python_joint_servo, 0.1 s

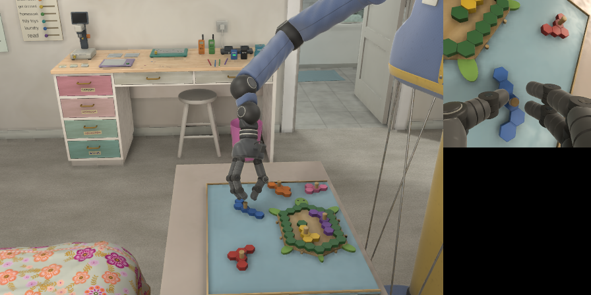R joints 22 58 -51 111 -47 -17 104, 593 -231 73, 22 50 -84, 96 7 29, 22, tips 0 -23 176, 15 22 178, -15 22 178. Torso joints 869. Camera 1095 912 833, -31 -85 -43, -94 35 -1
arm.servo_j([0.376, 1.012, -0.895, 1.938, -0.823, -0.291, 1.823])
arm.gripper.move(0.022)
arm.move_thumb(0.000, -0.023, 0.176)
arm.move_index(0.015, 0.022, 0.178)
arm.move_middle(-0.015, 0.022, 0.178)
torso.move(0.869)

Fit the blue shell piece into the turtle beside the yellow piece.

arm.servo_j([0.374, 1.003, -0.898, 1.924, -0.819, -0.291, 1.813])
arm.move_index(0.015, 0.021, 0.178)
arm.move_middle(-0.015, 0.023, 0.178)
